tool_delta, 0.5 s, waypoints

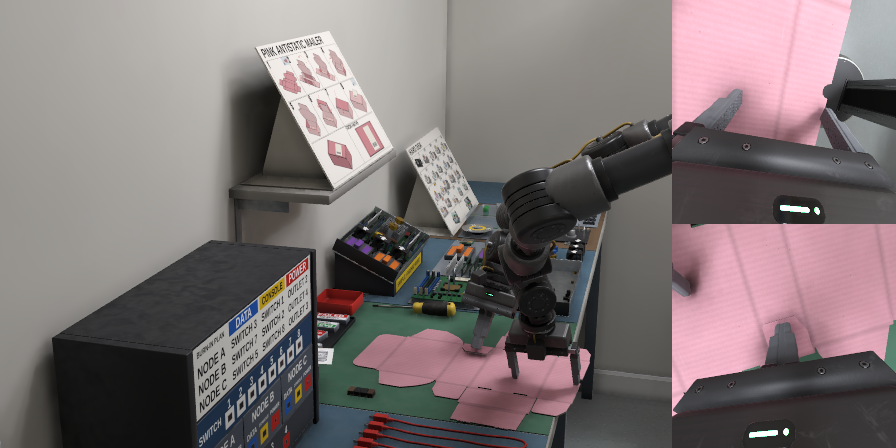R 290 789 1886, -33 89 -31, -87 -16 46, 0. L 403 793 1732, 21 94 29, 90 -7 -43, 110. Base. Camera 814, 0 27 96, 100 1 0

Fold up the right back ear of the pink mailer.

R498502502500500500500 L499500505497500500501 B500500500
